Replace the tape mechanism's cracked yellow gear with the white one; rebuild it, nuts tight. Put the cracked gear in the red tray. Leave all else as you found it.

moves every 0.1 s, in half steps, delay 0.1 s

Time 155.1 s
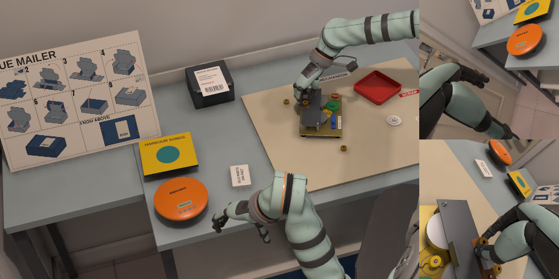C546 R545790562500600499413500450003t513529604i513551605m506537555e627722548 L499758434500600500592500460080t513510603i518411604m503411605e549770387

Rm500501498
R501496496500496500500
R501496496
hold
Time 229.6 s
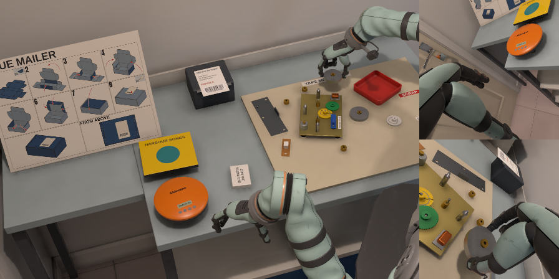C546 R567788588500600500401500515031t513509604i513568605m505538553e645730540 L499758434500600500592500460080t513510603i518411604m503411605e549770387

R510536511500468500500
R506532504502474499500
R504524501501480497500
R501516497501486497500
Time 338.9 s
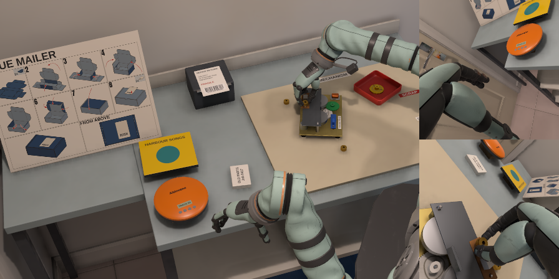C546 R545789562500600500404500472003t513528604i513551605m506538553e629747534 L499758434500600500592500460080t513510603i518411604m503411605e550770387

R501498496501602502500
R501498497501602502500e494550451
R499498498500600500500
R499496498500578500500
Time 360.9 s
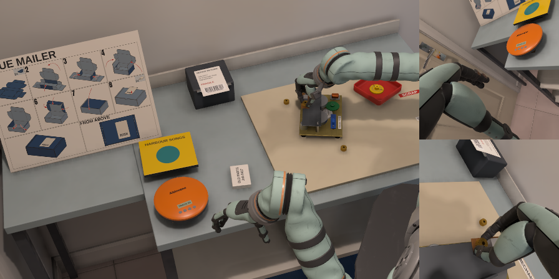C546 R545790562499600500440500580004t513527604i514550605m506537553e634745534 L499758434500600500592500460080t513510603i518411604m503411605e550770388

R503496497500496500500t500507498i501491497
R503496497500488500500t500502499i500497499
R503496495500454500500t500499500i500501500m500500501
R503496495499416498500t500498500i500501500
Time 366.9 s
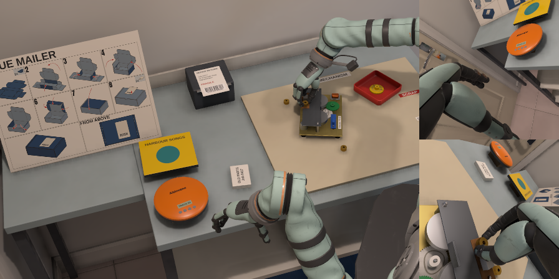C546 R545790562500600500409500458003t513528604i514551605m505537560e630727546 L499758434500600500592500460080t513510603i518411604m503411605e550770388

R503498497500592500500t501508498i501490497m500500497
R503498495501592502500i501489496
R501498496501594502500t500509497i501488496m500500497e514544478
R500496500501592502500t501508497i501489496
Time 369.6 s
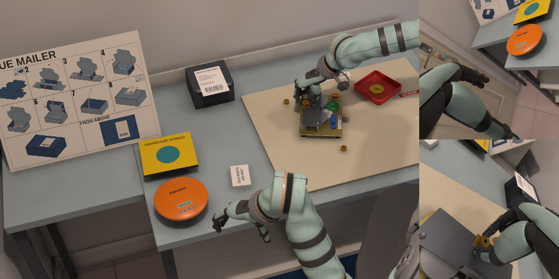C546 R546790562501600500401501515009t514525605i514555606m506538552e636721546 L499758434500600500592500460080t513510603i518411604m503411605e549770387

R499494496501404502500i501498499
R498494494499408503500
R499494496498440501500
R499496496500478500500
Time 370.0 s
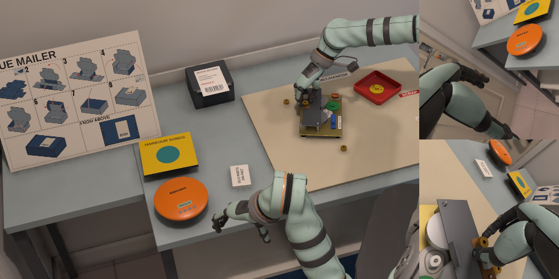C546 R545790562499600500415499448009t514525605i514554605m506538552e627726547 L499758434500600500592500460080t513510603i518411604m503411605e549770387

hold
hold
R503496497t500499500i499501501m500499504
Rt499499500m500499505
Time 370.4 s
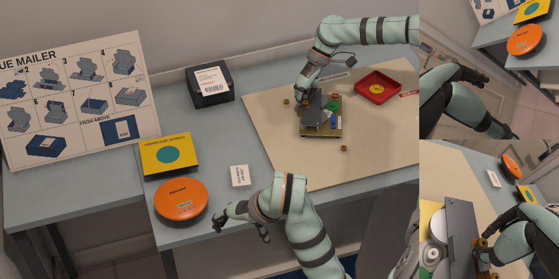C546 R545790562499600500420499440008t514525605i515553605m506538552e625727547 L499758434500600500592500460080t513510603i518411604m503411605e550770387

Rt499505500i498499501m500499509
Ri499496500
R501496497500502500500i500494500
Rt500500499
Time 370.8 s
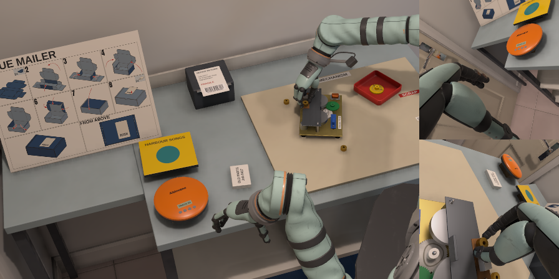C546 R545790562499600500420499440006t513527605i513553606m506536560e625727547 L499758434500600500592500460080t513510603i518411604m503411605e549770387

R501496497500504500500t500505498i501495498
R501496497500506500500t500510497i501491497m500500498
R502496499500516500500t501513496i502489495m500500497
R502496499500536500500i502489496
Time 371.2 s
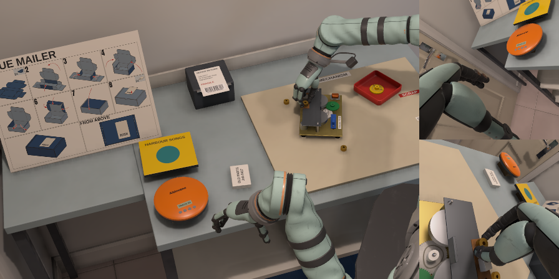C546 R545790562499600500418499442004t513527604i513551606m506537562e625727547 L499758434500600500592500460080t513510603i518411604m503411605e549770387

R504496499502558499500m500500497
R506496498502582499500t501511497
R506496498500594500500m500500497e534456506
R503496495498588501500e527496493
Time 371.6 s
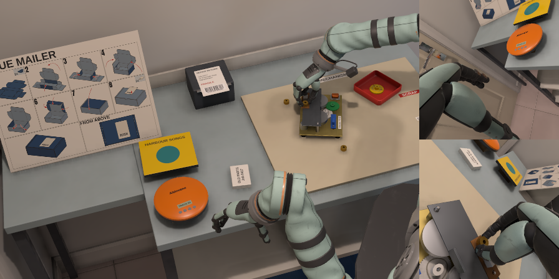C546 R545790562500600500402501482002t512529604i514552605m506537558e633721547 L499758434500600500592500460080t513510603i518411604m503411605e550770387

R501498496498586501500
R501496497501592502500t503508497m500500498e512568473
R500496500503596501500
R501496502503578501500
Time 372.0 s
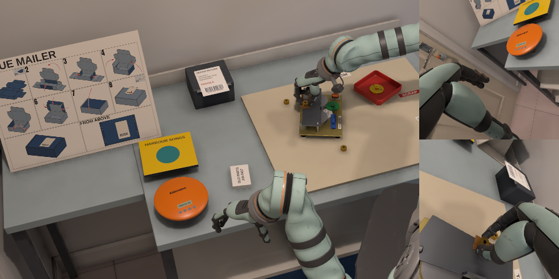C546 R545790562500600499412501547002t511530604i514552605m506537556e637727544 L499758434500600500592500460080t513510603i518411604m503411605e549770387

R500494500503554501500t503509497i501488496m500501498
R500496500502528499500t502509498i501491497
Rt502506499i500495499
Rt502506499i501496499m500500501
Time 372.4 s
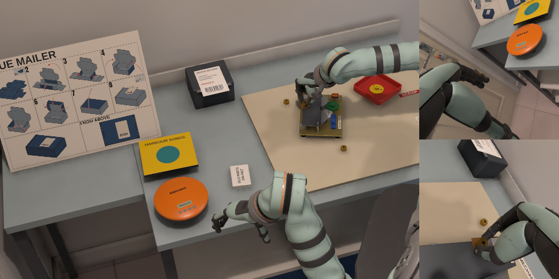C546 R545790562499600499439500580004t513528604i513550605m506538553e634737540 L499758434500600500592500460080t513510603i518411604m503411605e549770388

Rm500499502
R501496497t501505499i500497499m500500501
R501496497500498500500t500502500i500499500
R501496497500488500500t500499500i499500500m500500499
R503496495500452500500t500499500i500501500m500500499
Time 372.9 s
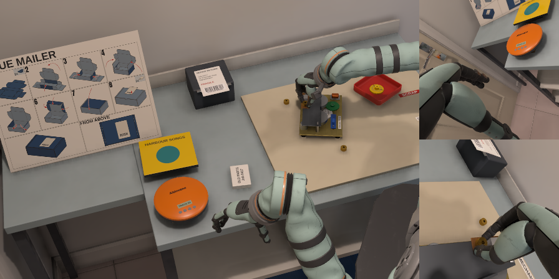C546 R545790562499600500439500579005t513527605i513551605m506538554e634737540 L499758434500600500592500460080t513510603i518411604m503411605e549770387

R503498495500418500500t500498500i500502500
R503498495500406500500t500497500i500502500
R503496497500408500500i500501499
R503494501500414500500i500501499
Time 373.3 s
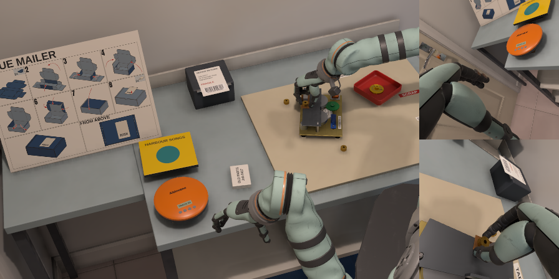C546 R545790561500600500408500539008t513525605i513555606m506538553e637725545 L499758434500600500592500460080t513510603i518411604m503411605e549770387

R499494503501416502500
R498494501501414502500t500499500
R499494496501406502500m500500501
R500494494499414503500m500499505
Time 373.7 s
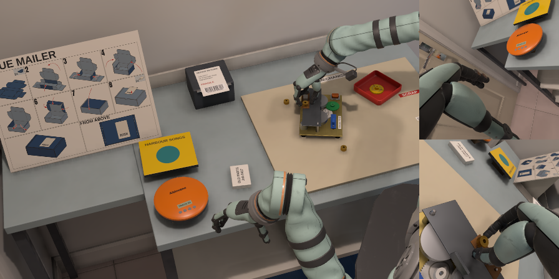C546 R545790562500600501403500475011t513523605i513555605m506538553e632722547 L499758434500600500592500460080t513510603i518411604m503411605e549770387

R498494494498452501500m500500505
R499496496m500500503
Rm500500502
hold
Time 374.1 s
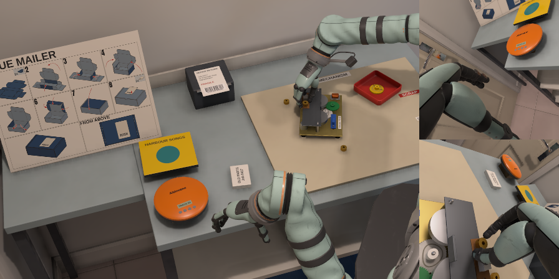C546 R545790562499600499420499440011t513523605i513556605m506537558e625726547 L499758434500600500592500460080t513510603i518411604m503411605e549770387

Rm499500502
Rt500503499m499500504
Rt500507499i500497500
Rt500506500
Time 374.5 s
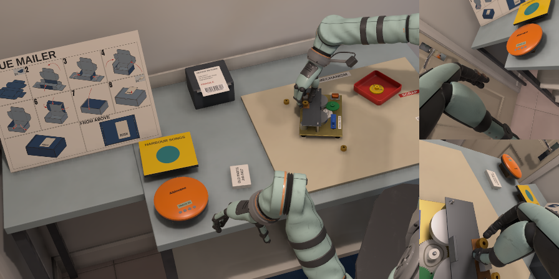C546 R545790562499600500420499440010t513523605i513556605m505537560e625726547 L499758434500600500592500460080t513510603i518411604m503411605e550770387

R501496497500502500500i500497500m500500501
Rt500499500i500496500
R501496497502504499500
R501496497502508499500t500502499i500501500
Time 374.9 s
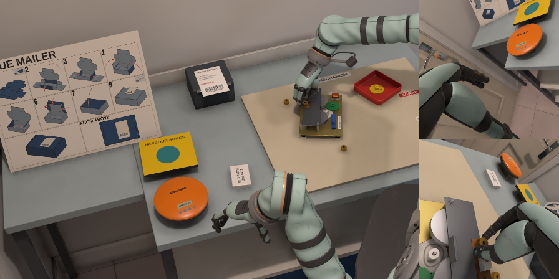C546 R545790562500600499420499441005t513527605i513553605m505537562e625726547 L499758434500600500592500460080t513510603i518411604m503411605e549770387

R501496497500524500500t500507499i500497499m500500499
R502496499501544502500t501511497i501493497m500500497
R504498499500566500500t501513496i501490497
R504498499500586500500m500500497
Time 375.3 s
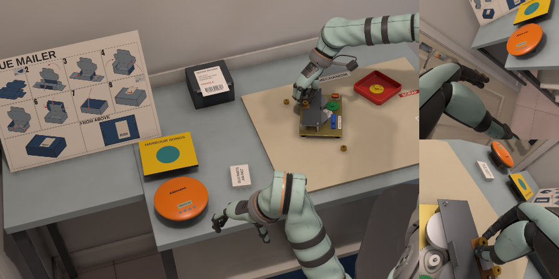C546 R545790562500600500410500457003t512528605i513552605m505537561e629724547 L499758434500600500592500460080t513510603i518411604m503411605e549770387

R503498497500588500500t501510497m500500497
R502498493499582503500e521498495
R500498494499580503500m500500497e525558475
R499498498500590500500
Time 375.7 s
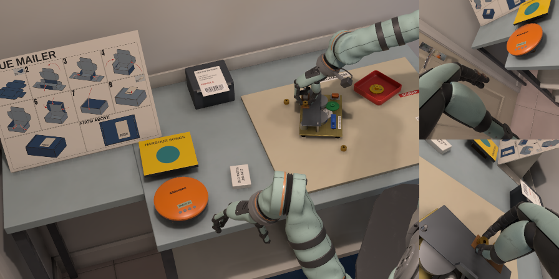C546 R546790562500600500402500518002t512530604i513553605m505537558e635718547 L499758434500600500592500460080t513510603i518411604m503411605e549770387

R501496502502594499500
R501496502503576501500t504510497i502490497m500500498
R498496501502550499500
R500496500502526499500
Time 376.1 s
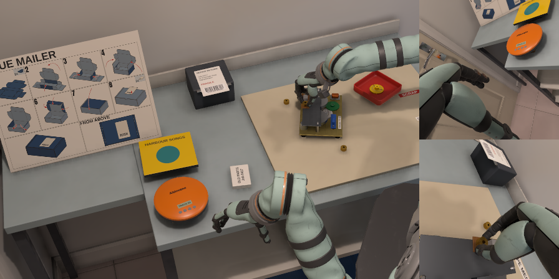C546 R545790562499600499431500573003t512529604i513552605m505537556e635733541 L499758434500600500592500460080t513510603i518411604m503411605e549770387

Rm500501498
hold
hold
R499496498500496500500t501508498i500494498
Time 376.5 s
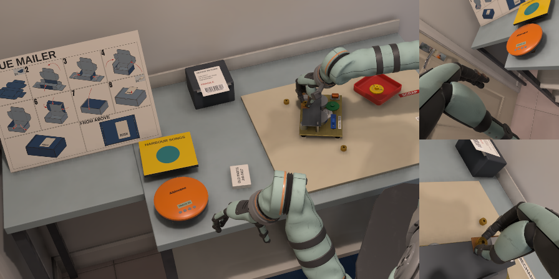C546 R545790562499600500440499580003t513529605i514551605m505538553e634736540 L499758434500600500592500460080t513510603i518411604m503411605e549770387

R499496498500486500500t500502499i500498499
R501498497501452497500t500499500i500501500m500500501
R503498497499418498500t500499500i500502500
R503498497500408500500t500498500i500502500
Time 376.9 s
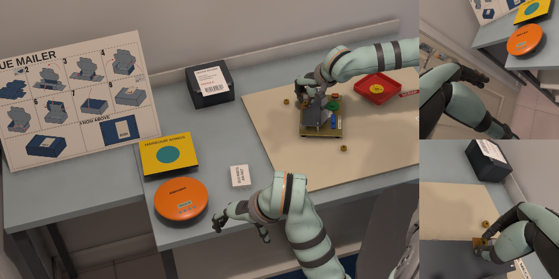C546 R545790562500600500427500569005t513527605i513552605m505538553e636732542 L499758434500600500592500460080t513510603i518411604m503411605e549770387

R503496497501412502500t500497500i501502500
R502494499500416500500t500498500
R501494502500418500500
R498494501500414500500t500498500m500499501
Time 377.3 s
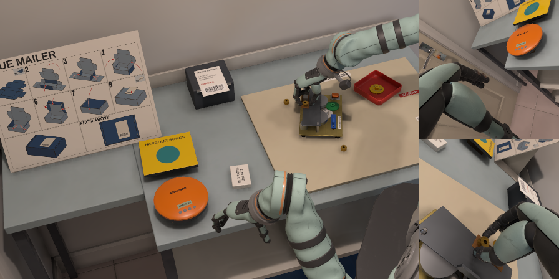C546 R546790562501600500400501509009t513525605i514555605m505538554e634718548 L499758434500600500592500460080t513510603i518411604m503411605e549770387

R499494496498406501500i499499500m500499504
R498494494499412503500m500499506
R498496494499448503500i499500500m500499506
Rm500500504
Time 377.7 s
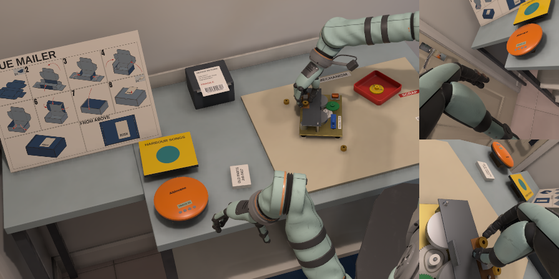C546 R545790562499600500416499446010t513523605i513555605m505537557e626725547 L499758434500600500592500460080t513510603i518411604m503411605e549770387

hold
Rm500500502
hold
Rm500500501
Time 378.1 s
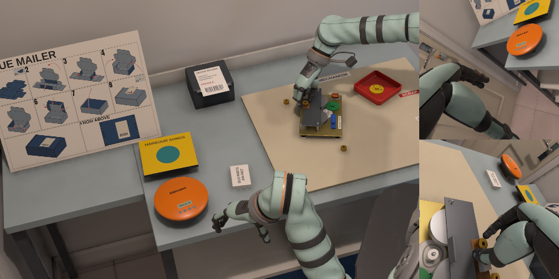C546 R545790562499600500420499440010t513523605i513555605m505536561e624725547 L499758434500600500592500460080t513510603i518411604m503411605e549770387

hold
R502498499
hold
hold
Rt500502500
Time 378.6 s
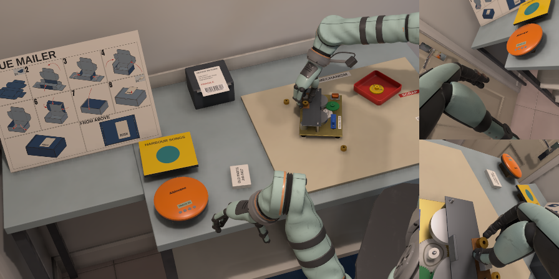C546 R545790562499600500420499440010t513523605i513555605m505536562e624726547 L499758434500600500592500460080t513510603i518411604m503411605e549770387

Rt500506500i500496500
hold
R501496497500504500500t500506500i500496500
R501496497500506500500t500501500i500497500
R501496497502510499500t500505499i500496499
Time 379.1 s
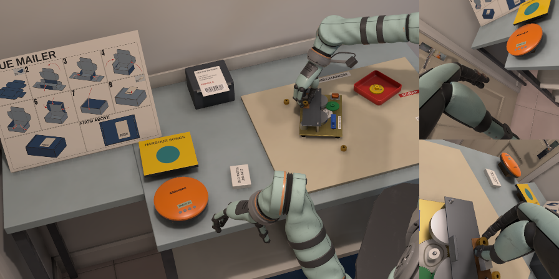C546 R545790562500600499419499441004t513528605i513553606m505536562e625725547 L499758434500600500592500460080t513510603i518411604m503411605e549770387

R501496497500526500500t501508497i501492497m500500498
R501496497500548500500t501512496i502489496m500500497
R504496499502572499500
R504496499502588499500m500500497
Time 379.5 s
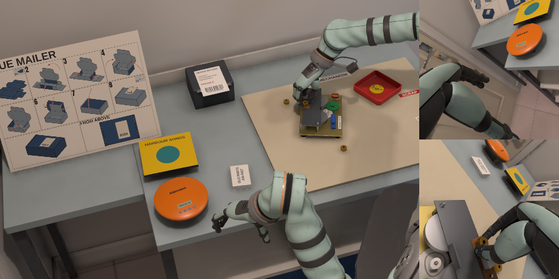C546 R545790562501600500406501466002t512529604i513552605m505536560e629723547 L499758434500600500592500460080t513510603i518411604m503411605e549770387

R503496497501586502500t501509497i501490497m500500497e525464504
R502496493499580503500e526518489
R501498496499582503500e525568473
R500496500501592502500t503509497m500500497
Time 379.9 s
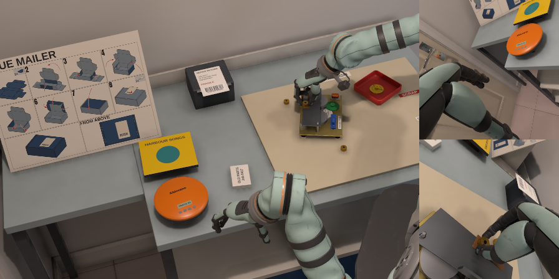C546 R545790562500600499404501528002t511530604i513552605m505536557e635718547 L499758434500600500592500460080t513510603i518411604m503411605e549770387

R501494502503592501500
R500494500502572499500
R500496500502544499500t501510497m500501498
R500496500502520499500
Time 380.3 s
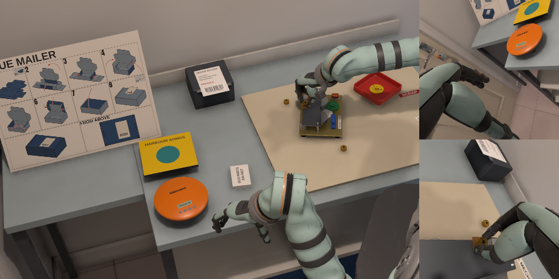C546 R545790562499600499436500577003t513529604i513551605m505536554e635734541 L499758434500600500592500460080t513510603i518411604m503411605e549770387

hold
hold
hold
R502496499500496500500t501507498i501495498
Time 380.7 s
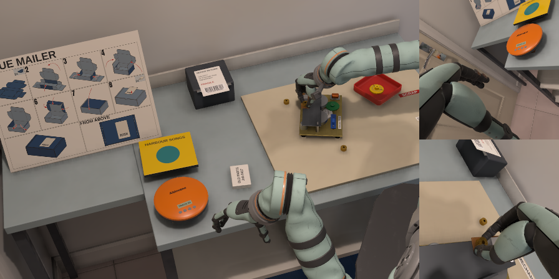C546 R545790562499600500440500580004t513528605i513551605m505537553e634736540 L499758434500600500592500460080t513510603i518411604m503411605e549770387

R501496497500486500500t500501500i500499500
R501496497500452500500t500499500i500501500
R503496497500418500500t500498500i500501500
R503498497500408500500t500498500i500502500
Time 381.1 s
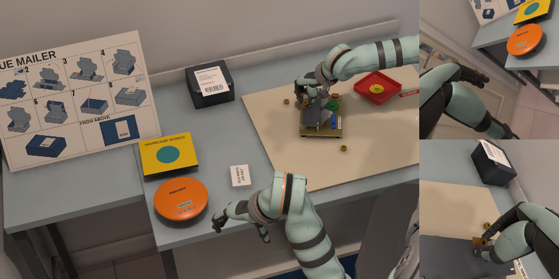C546 R545790562500600500422500562006t513527605i513552605m505537553e636732542 L499758434500600500592500460080t513510603i518411604m503411605e549770387

R503498497500412500500t500497500i500502500
R502494499500416500500
R501492502500418500500
R498494501501414502500
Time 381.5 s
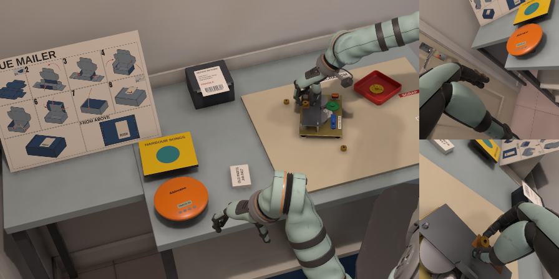C546 R546790562501600500400501501010t513524605i513555605m505537553e634718548 L499758434500600500592500460080t513510603i518411604m503411605e549770387

R499496496499406503500t500499500m500500502
R498494494499412503500m500499505
R498494494501448502500m500500505
hold
